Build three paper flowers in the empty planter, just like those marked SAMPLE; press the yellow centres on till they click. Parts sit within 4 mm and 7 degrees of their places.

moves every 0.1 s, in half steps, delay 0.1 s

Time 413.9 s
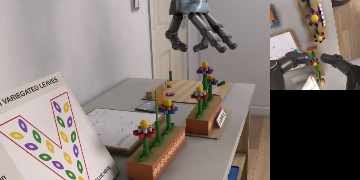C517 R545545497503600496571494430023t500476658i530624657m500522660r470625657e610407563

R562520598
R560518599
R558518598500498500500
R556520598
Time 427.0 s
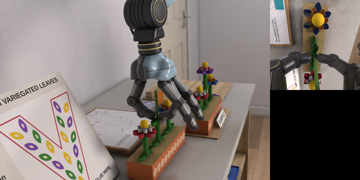C517 R512580449505600498590494456010t500481658i530606670m500514660r470606671e570454530

R501480502t500496500m500504500
R500458500t500493500i500506496m500508500r500506496
R500432500t500493500i500512493m500508500r500512491
R499418503t500496500i500515490r500515489
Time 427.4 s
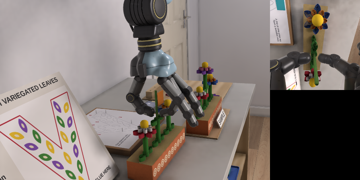C517 R512575449505600498590494456020t500477658i530608669m500520660r470608670e572450531

R499422509i500511491r500513491
R499438520500502500500i500506494r500508494
R496468551500506500500r500505496
R492492585500508500500i500505496
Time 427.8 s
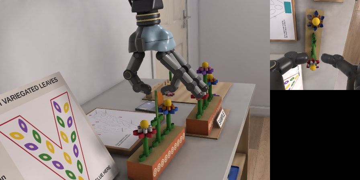C517 R511560452504600498589495455027t500474657i530618663m500524660r470623659e576442535

R491508609499508498500
R491514615499508498500i500505496
R492518617499508498500i500504496
R493518619502508499500
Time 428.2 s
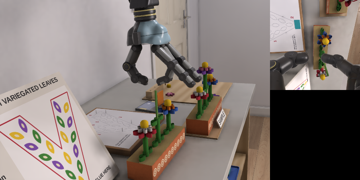C517 R510562473505600497587494450027t500474658i530623659m500524660r470624657e578438550

R493518619502508499500
R492518617500508500500e511496573
R492518617500508500500
R491518620500508500500
